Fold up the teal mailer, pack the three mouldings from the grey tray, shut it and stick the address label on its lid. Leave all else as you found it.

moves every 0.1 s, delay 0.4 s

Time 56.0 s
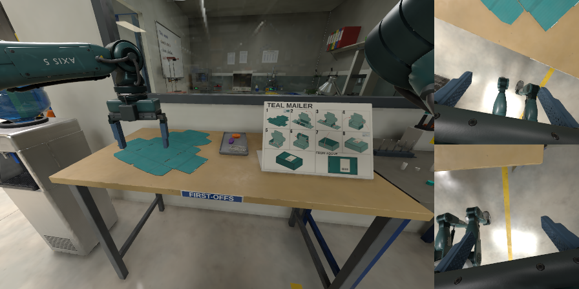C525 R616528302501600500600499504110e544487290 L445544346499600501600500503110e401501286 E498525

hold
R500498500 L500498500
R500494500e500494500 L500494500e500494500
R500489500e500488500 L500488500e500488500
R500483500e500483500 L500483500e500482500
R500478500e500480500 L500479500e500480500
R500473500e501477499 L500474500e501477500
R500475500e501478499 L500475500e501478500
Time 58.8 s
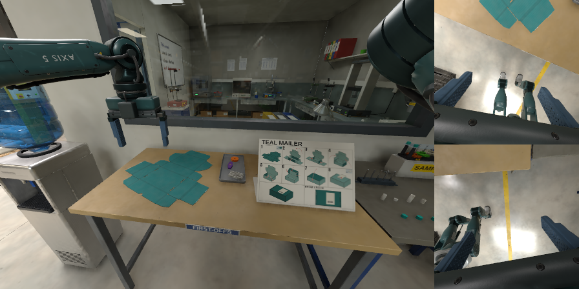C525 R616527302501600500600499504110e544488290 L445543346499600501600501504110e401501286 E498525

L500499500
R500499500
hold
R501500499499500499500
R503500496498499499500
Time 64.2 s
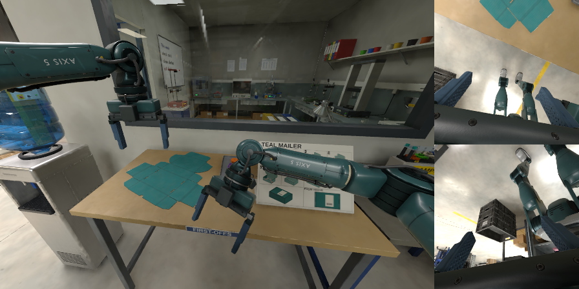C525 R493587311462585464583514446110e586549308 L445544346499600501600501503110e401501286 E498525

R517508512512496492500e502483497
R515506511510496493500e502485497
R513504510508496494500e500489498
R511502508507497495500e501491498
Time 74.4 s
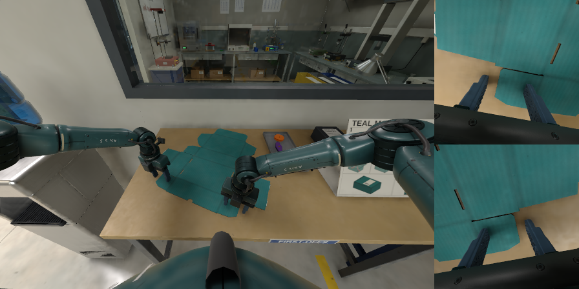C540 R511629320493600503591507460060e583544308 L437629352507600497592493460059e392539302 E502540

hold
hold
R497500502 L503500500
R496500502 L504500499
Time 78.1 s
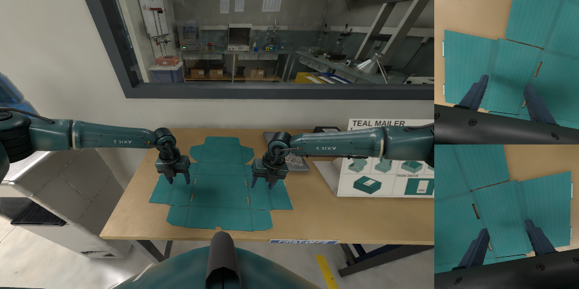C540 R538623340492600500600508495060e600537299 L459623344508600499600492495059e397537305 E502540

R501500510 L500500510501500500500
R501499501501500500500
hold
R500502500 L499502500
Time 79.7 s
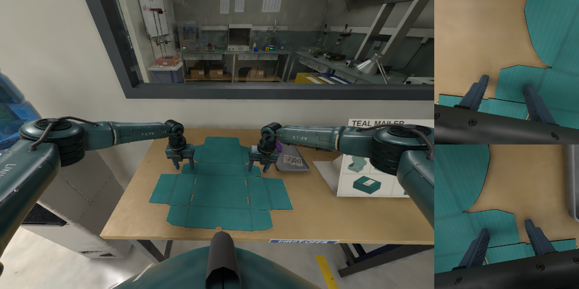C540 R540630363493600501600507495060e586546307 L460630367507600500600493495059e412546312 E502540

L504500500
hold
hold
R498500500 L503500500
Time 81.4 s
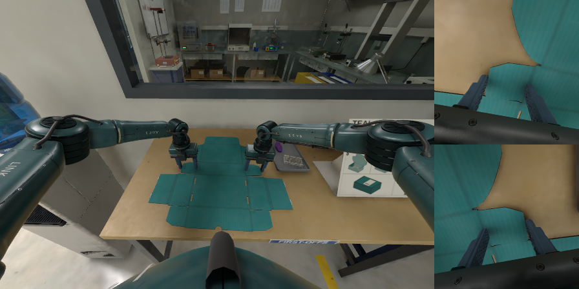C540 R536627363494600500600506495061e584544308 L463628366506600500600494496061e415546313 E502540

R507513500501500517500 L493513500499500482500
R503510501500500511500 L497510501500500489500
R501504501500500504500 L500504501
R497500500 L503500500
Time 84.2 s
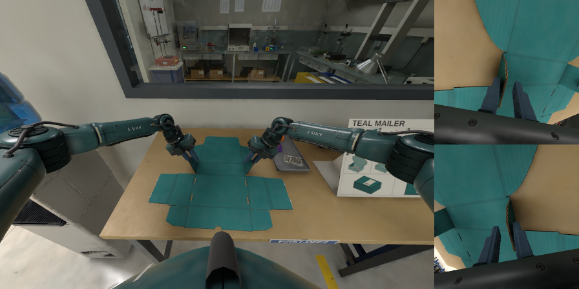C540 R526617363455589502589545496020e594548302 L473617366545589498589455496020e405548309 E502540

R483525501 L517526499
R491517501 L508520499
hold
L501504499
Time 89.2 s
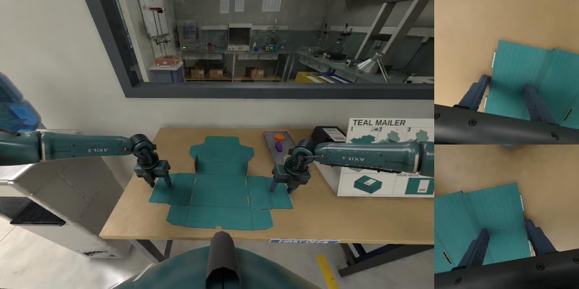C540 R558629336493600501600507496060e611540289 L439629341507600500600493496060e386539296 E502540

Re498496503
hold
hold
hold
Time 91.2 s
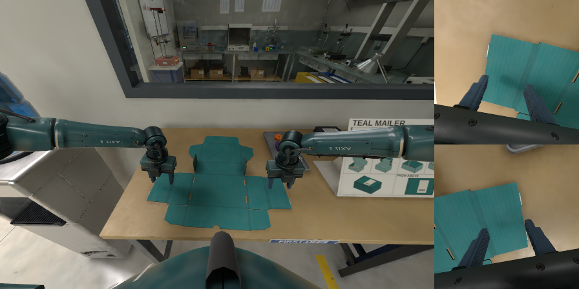C540 R556622336508600500600492495060e605535294 L441622341492600500600508495060e391535301 E502540

R501507500500500503500 L499507500
R500503500 L500502500500500499500
R495500500 L505501500
R491500500 L509501500
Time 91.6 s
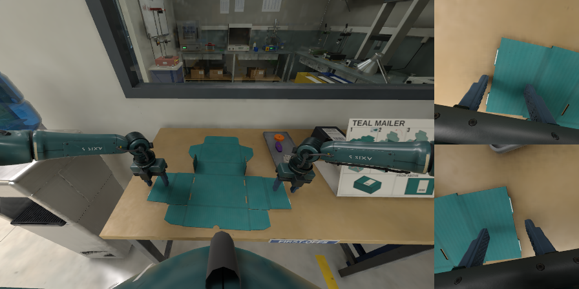C540 R561627336491600501599509496060e613539286 L437627341509600500600491496060e384539294 E502540

R489501501 L512501500
R490501501 L512501499
R493500501
hold
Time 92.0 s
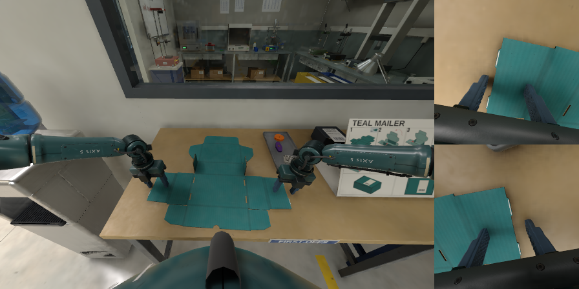C540 R560629336488599501599512495060e613540286 L437629341512599500599488496060e383540294 E502540

R496500500
hold
R496499500500499502500 L504500500
R496496500500499503500 L505496500499500497500
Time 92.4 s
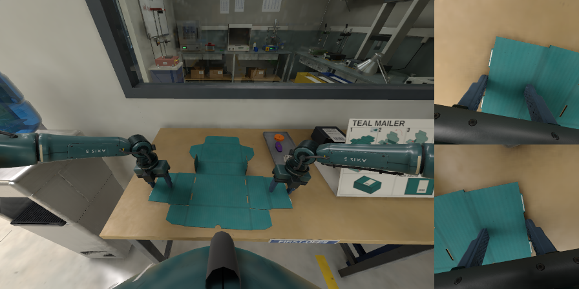C540 R557629336489599501599511495061e611541288 L440629341511599500599489496061e385540296 E502540

R496492500500500504500 L505492500499500496500
R495484500500500507500 L505485500500500493500
R494478500501500510500 L506478499500500490500
R492473500501500514500e513495484 L508473499500500486500
R490471500501500517500e513497483 L510471499499500483500
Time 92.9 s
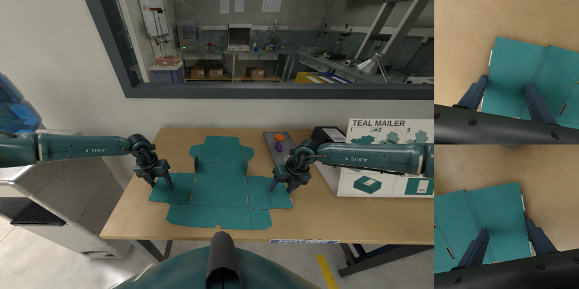C540 R557628336488599501599512496061e612540288 L440628341512599499599488496061e385540295 E502540

R487471501501500517500e510498486 L513471500499500483500e493500491
R483474501501500514500 L517473500499500486500
R480477502500500509500 L520476499500500491500
R479480501500500505500 L521480499500500495500
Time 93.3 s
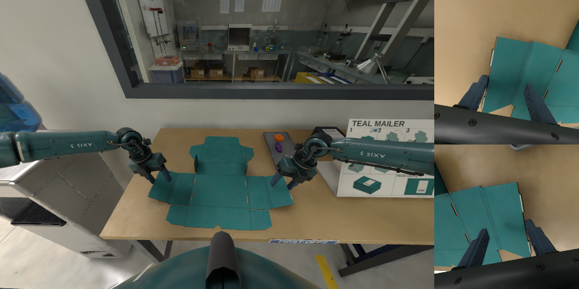C540 R555619336473596501596527496060e616540283 L442619341527596499596473496060e381539291 E502540

R479483501 L520484500
R482487501 L518487500
R490493501500500501500 L510493499
R498499500 L502499500
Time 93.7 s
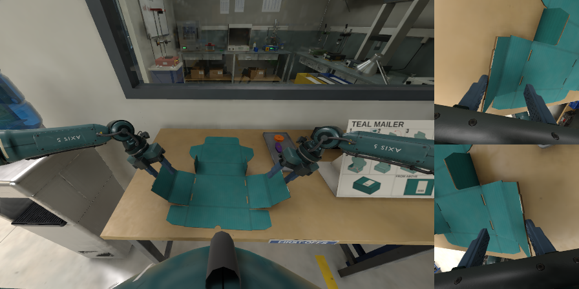C540 R548608337458591502590542496060e618539279 L449608341542591498591458496060e378538287 E502540

R511509499500500497500 L488509500500500503500
R523520498499500492500 L477520501501500507500
R528530498499500489500 L472530501501500511500
R528534499499500487500e497502504 L472534501500500513500
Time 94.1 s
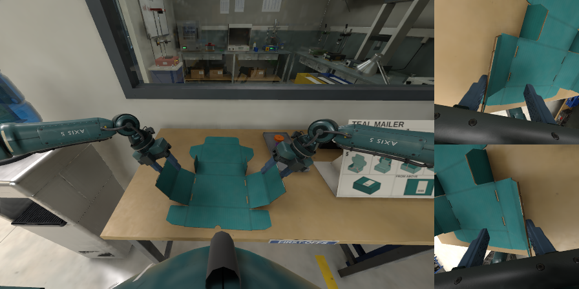C540 R543604337456590502590544496060e617537282 L455604340543590498590457496060e380537290 E502540

R527529499499500486500e497499504 L473528501500500514500
R524518496500500486500e497497503 L475518498501500514500e503496504
R513501478500500489500 L484501480501500511500e495487493
R500488460500500492500 L496488461501500508500
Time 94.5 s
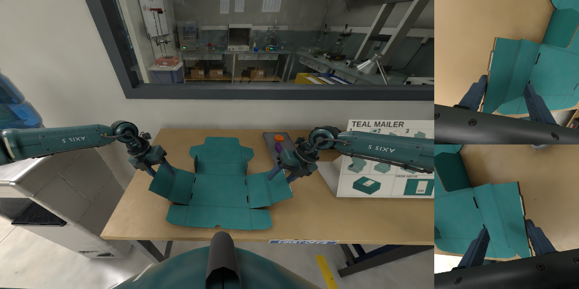C540 R552614336468595501595532496060e617539281 L445614341532595499595468496060e379538289 E502540

R488488453499500494500 L508488453500500506500
R478493456499500495500e501493498 L518493455500500505500
R470502464499500497500e494496510 L527502462500500504500
R464509473500500498500e483501524 L534509469
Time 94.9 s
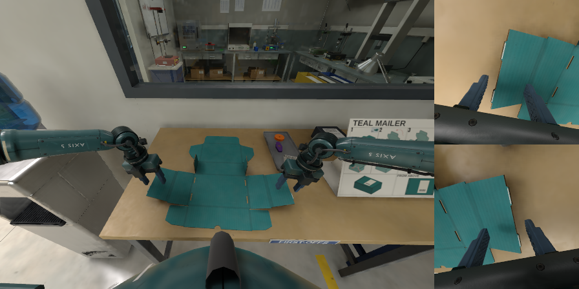C540 R560617330485599501599515496060e617536280 L437617335515599499599485496060e379535288 E502540

R460519486 L539520482499500501500
R461525498 L539526496
R475518503 L525518502
R491507502 L509506501
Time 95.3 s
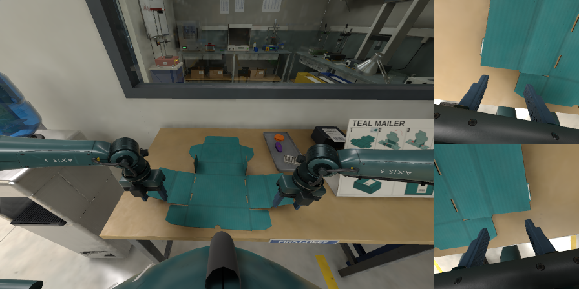C540 R550616313491600501600509495060e618534279 L446616317508600500600492496060e377533286 E502540

hold
hold
hold
L500500500
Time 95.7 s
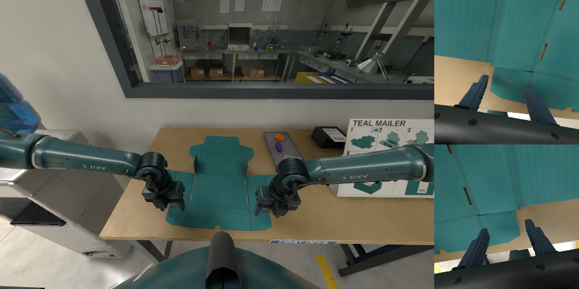C540 R536624311492600501600508495060e608538292 L458624314507600499600493496060e388537298 E502540

R501499500
hold
R501500501
hold
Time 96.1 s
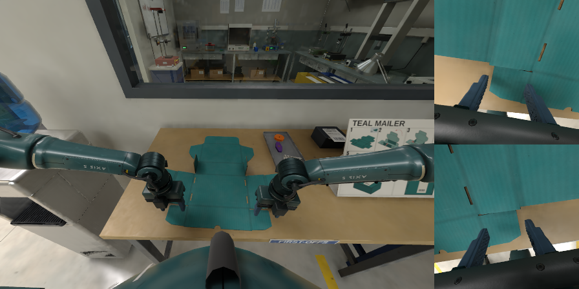C540 R536624311492600501600508495060e608539292 L459624314508600499600492496060e388537298 E502540

R500500500
hold
R500503500 L498501500
R501510499 L496504501
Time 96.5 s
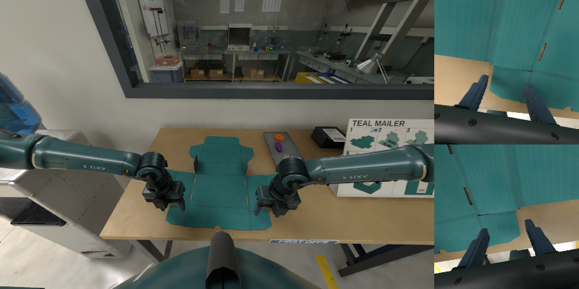C540 R537624311492600501600508496060e608538292 L459624314508600499600492496060e388537298 E502540

R501514499 L495507501500501500500
R501515499 L494508501
R501512499 L495510500
L498513500
R500504500499501500500 L500512500
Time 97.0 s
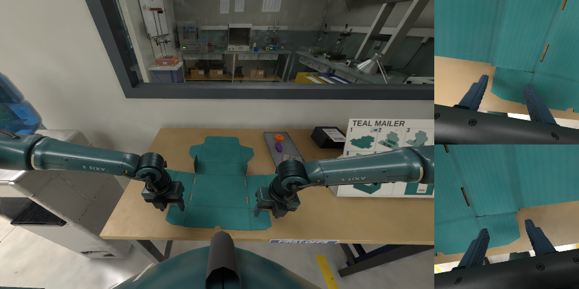C540 R537626311492600501600508495060e608539292 L458625315508600499600492496060e388538298 E502540

hold
L500505501
R500504500500500501500
hold
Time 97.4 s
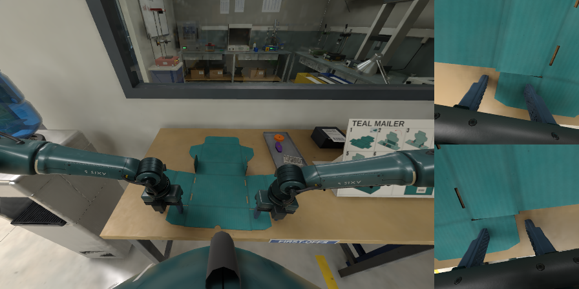C540 R537629311492600501600508495060e607542293 L456629315508600499600492495060e387540298 E502540

hold
R496503500 L505504500
R491502500 L510503500
R487501500 L513501500
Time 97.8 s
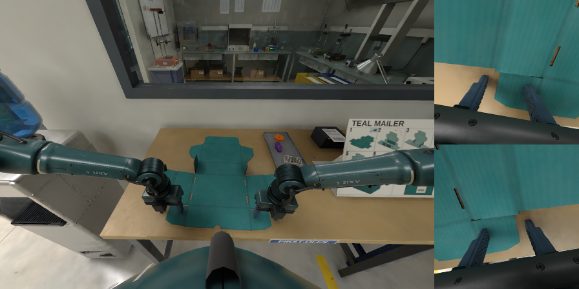C539 R537629311493600501600507495060e607542293 L456629315507600500600493495060e388540298 E502540

R487500501 L515500500
R492500501
R496500500 L504500500
hold
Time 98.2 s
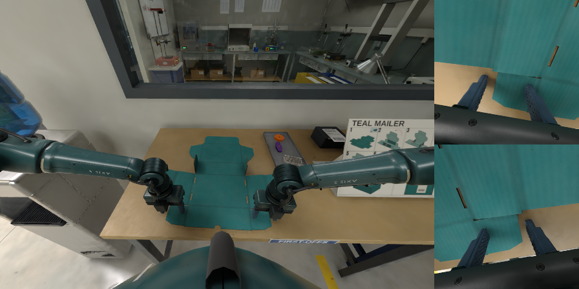C540 R535629311494600501600506495061e605542295 L458629315506600500600494495060e390540300 E502540

hold
R496496500 L504496500
R495491500 L505492500
R493484501 L508484499
R492480501500500503500e500488500 L509479499500500497500e500496500
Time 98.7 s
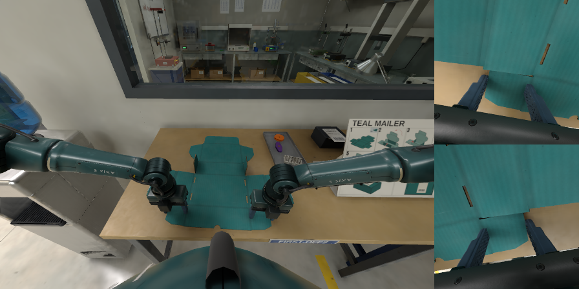C540 R533629311493600500600507495061e604542296 L460629315506600499600494495061e391540300 E502540

R500486500501500508500 L501486500500500492500
R509498499501500514500 L490499500499501486500
R511509499501500518500 L488510499499500482500e470507470
R506513500501500518500 L494513500499500482500e478509475
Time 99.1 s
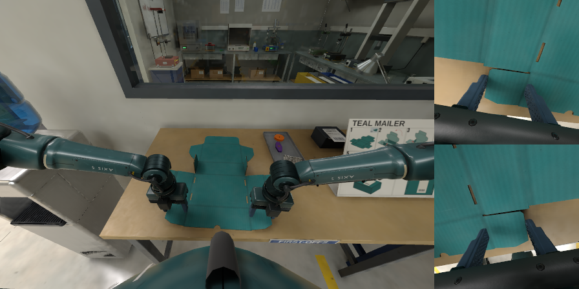C540 R533625311494600500600506495062e604541296 L461625314506600499600494495062e391539300 E502540

R502510500501500511500 L498509501500500489500
hold
R497500500 L503501500
R494500501 L506501500
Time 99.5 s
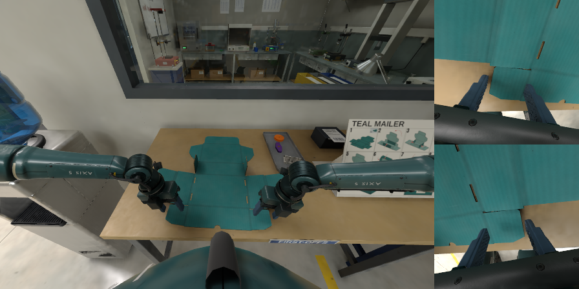C540 R536625311473596501596527495060e613541286 L458625314526596498596474495060e381540292 E502540

R492500501 L508500500
R493500501 L508500500
L506500500
R496499500
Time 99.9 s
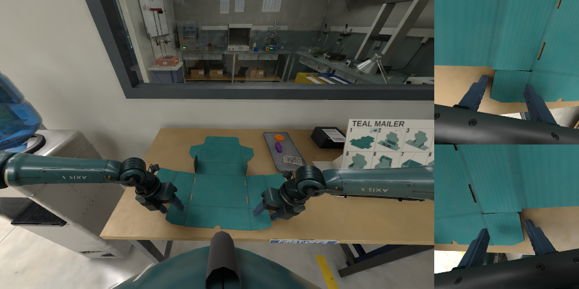C540 R535627311467594502594533495060e616543282 L458627315532595498595468495060e378542288 E502540

hold
hold
R496497500500500504492 L504498500500500496492
R495494500500500506479 L505494500500500494479
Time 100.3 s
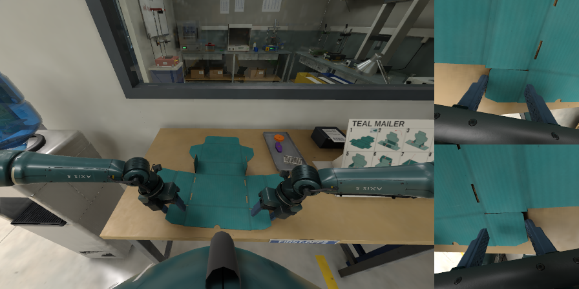C540 R534627311469595502595531495061e615544284 L460627315531595498595469495061e380542290 E502540

R489485501501500509500 L511484499500500491500
R478476501502499512477 L523476498500500488476
R467477502502499512500 L534478498500501488500
R471487502500500507486 L528487499499500493486
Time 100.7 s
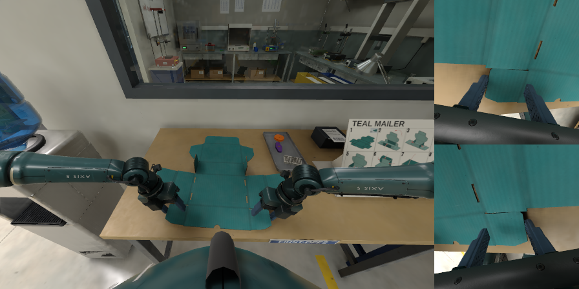C540 R534627311468595501594532494055e615544284 L459627315532595498595468495056e380542289 E502540

R473493502500500504500e487498517 L528493499
R474500501500500503500 L528500499500500497500
R474507502 L527507499500500497500
R474513502500500502500 L526513499e519507518
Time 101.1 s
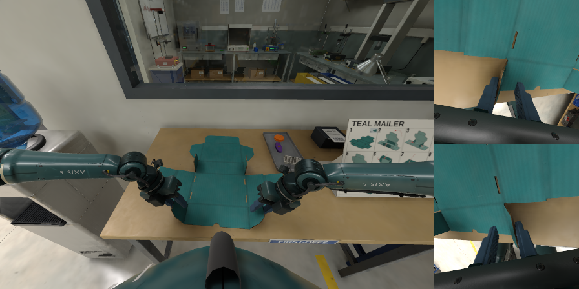C540 R526618311457590503590543496024e616542282 L467618314543590498590457495024e378541288 E502540

R478520502 L522521499e520511517
R484524501 L517526500e517514513
R491516501 L508519500
R497505500
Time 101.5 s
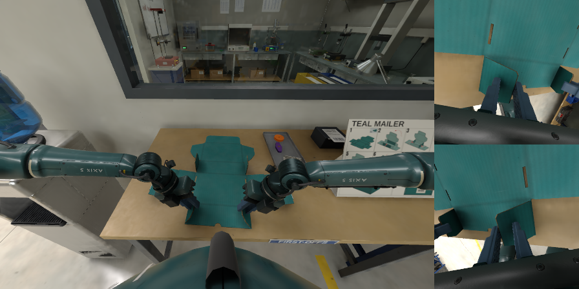C540 R515619312454589502589546495021e609543291 L479619314546589497588454495023e385543295 E502540

L501504499
hold
hold
hold
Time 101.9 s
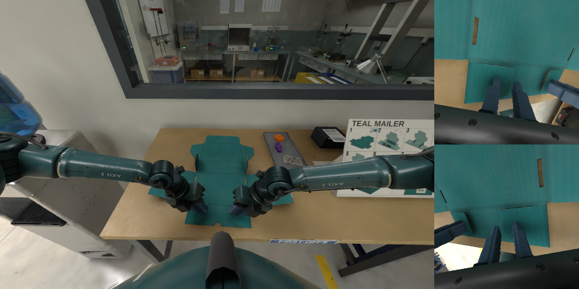C539 R509626313453588503588547496020e603548296 L484626314546589497588453495020e392547301 E502540

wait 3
R499501500500500500505 L500502499500500500505
R503490500500500498500 L496491500500500502500
R508477499499500496509 L492478500500500504510
R511470499500500495500 L489469501500500505500
R512468499500500494505 L489467500500500506505
R512469499499500494500 L489468500500500506500
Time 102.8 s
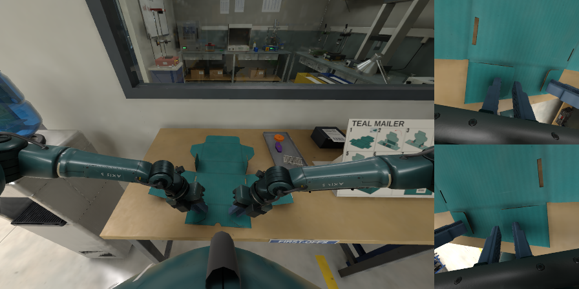C540 R509626312454589503588546495020e603548296 L484625314546589498589454495020e392546301 E502540

R510472500499500494500e502477497 L489472501500500506500e497479497
R506482500 L493482500
hold
R500500500
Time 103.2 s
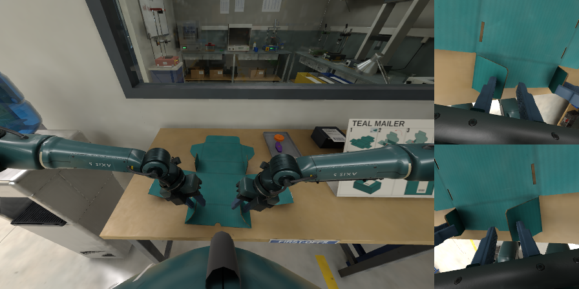C540 R513614312460592503592540495034e605541295 L480614313539592498592461495035e389539299 E502540

hold
hold
hold
hold
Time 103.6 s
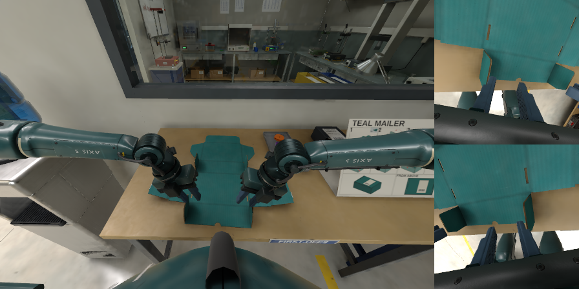C540 R516606312465594502594535495034e606534294 L477606313534594498594466495035e388533298 E502540

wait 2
R503498499500500497514 L507500512502500505514
R507495499500500493528 L513499524504500510528
R509495500499500492500 L516499529504500511500
R508495500499502493524 L515500528504500511528
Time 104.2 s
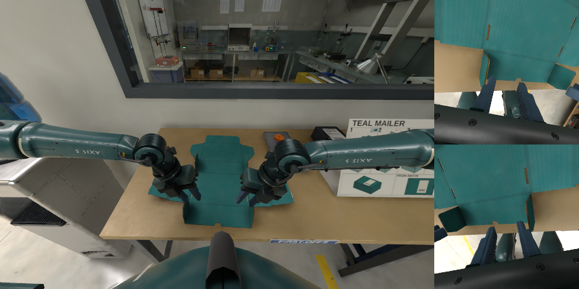C540 R516606312465594502594535495034e606534294 L477606314534594498594466495035e388533298 E502540

R507496500498510494500 L514505526505500510500
R506498500497520495513 L514512524505499509524
R506501500496533497500 L514520522504499508500
R506502500495543499507e500497500 L513525521504499507521e534507511
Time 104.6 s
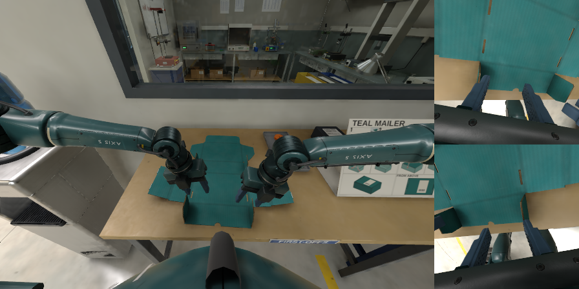C540 R518605312473596501596527495058e604532295 L481606322524597502597477494059e398531305 E502540

R505503500494547499500 L513527520504499506500
R505503500494548499506 L512527518504500505509
R505504499494549499500 L508526513503500504500
R505504499495548499506 L504523507
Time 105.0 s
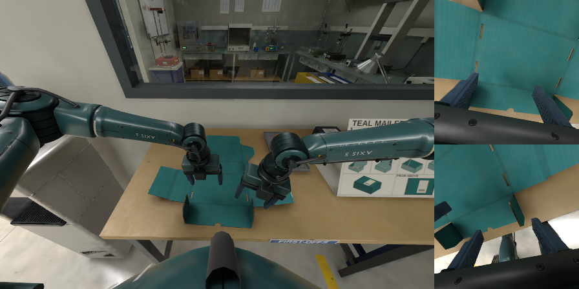C540 R521604312481598504592520466080e604530295 L488611333510599508599491494092e414531312 E502540

R504507499495545499500e495502504 L502520502501500501500
R504513499496539499500e494503505 L500518501
R503528501497524499500 L500515500
R502543502499509500500 L499513500
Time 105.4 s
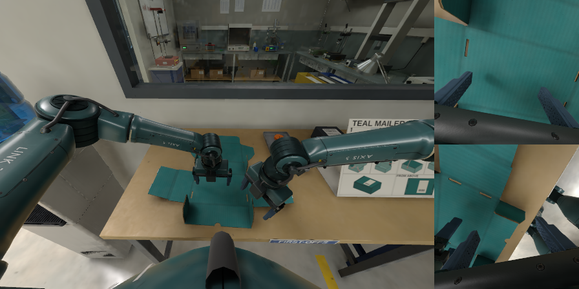C540 R524605311486599507547513413093e603530296 L492623340501599513600499494110e426537316 E502540

R501544505 L499514500
R501536508
R501521507
R500507503
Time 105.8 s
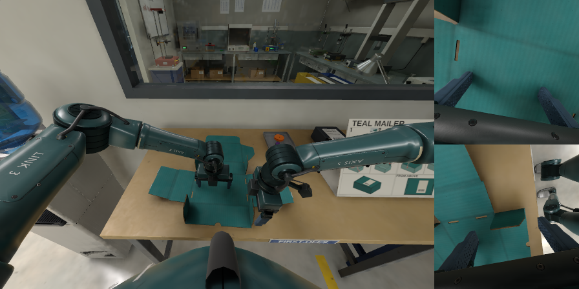C539 R525612312492599508495507400099e601533298 L493629341502599514600499494109e428541317 E502540

hold
hold
hold
hold
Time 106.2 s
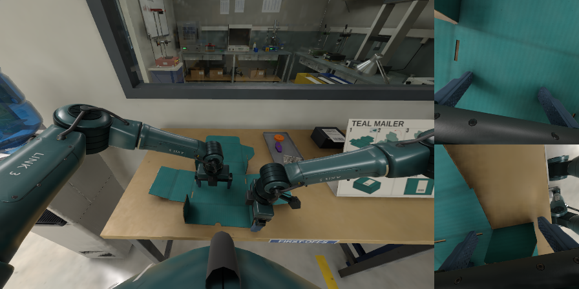C539 R526627314492599508493507400099e599542300 L493629341502599514600499494109e428541317 E502540

R501500503
R501501504
R501501503
hold
hold
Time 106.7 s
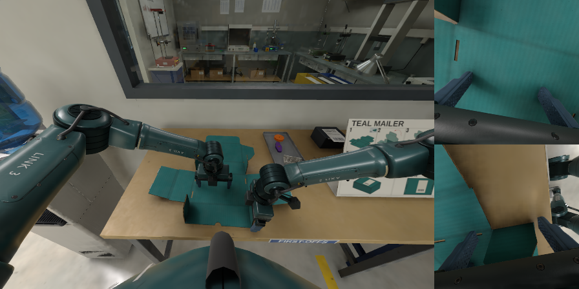C539 R525627314491599508493507400099e599542300 L493629341502599514600499494109e428541317 E502540

hold
R500493504
R500485507
R501482509
R501484510
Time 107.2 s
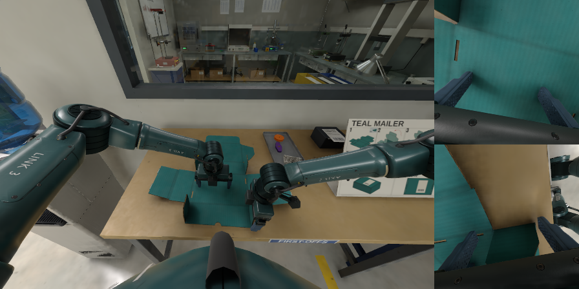C539 R526627314491599508493507400099e599542300 L493629341502599514600499494109e428541317 E502540

R501485512e499488500
R501485515
R502486517
R502487519
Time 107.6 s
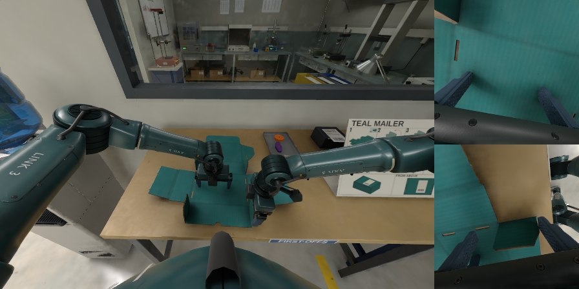C539 R526621316491599508494507400100e600539300 L493629342502599514600499494109e428541317 E502540

R502490520
R501492521
R501496516
R501500509
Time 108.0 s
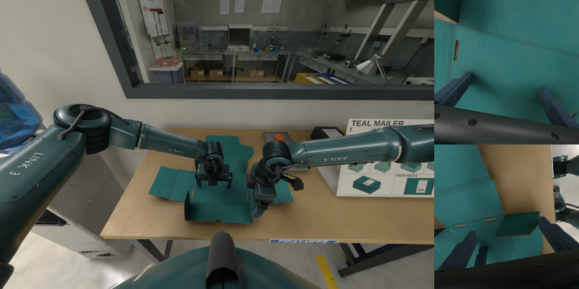C539 R526614321492599507494506400101e600535300 L494629342502599514600499495109e428541317 E502540

hold
hold
R502500517
R503499529
